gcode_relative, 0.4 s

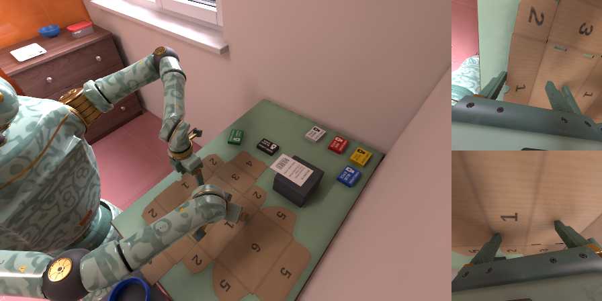R 652 118 18, 6 41 -91, -99 15 0, 110. L 504 193 43, 7 -3 -100, 89 -45 8, 81. Base. Camera 775 -197 686, -22 62 -75, 96 27 -6

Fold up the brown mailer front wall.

T1 G91 G1 X0.0 Y0.0 Z0.0 A0.0 B0.0 C0.0 S110.0
T2 G91 G1 X24.5 Y-11.8 Z28.7 A-5.3 B-10.1 C0.4 S58.5
